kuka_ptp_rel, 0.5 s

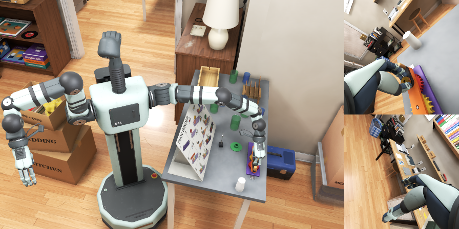R joints 157 -8 -81 108 -76 -26 -11, 382 -410 406, 0 0 -100, 100 0 0, 81, tips 13 -10 103, 18 89 104, 3 90 105, -11 90 102. L joints 112 55 -40 55 -61 -18 -38, 417 616 68, 0 1 -100, -97 26 1, 17, tips 14 -25 104, 20 -53 105, 5 -56 104, -8 -35 47. Torso joints 756. Base. Camera 1174 -143 1382, -66 25 -71, 34 94 1

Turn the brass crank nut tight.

L: PTP_REL {A1 0.63, A2 -0.73, A3 -0.86, A4 1.34, A5 0.74, A6 0.99, A7 0.33}
L: GRIP(3.3)
L: SET_thumb({thumb_x 1.2, thumb_y 18.1, thumb_z 6.6})
L: SET_index({index_x 0.9, index_y -5.0, index_z 1.4})
L: SET_middle({middle_x -0.1, middle_y -7.7, middle_z 2.5})
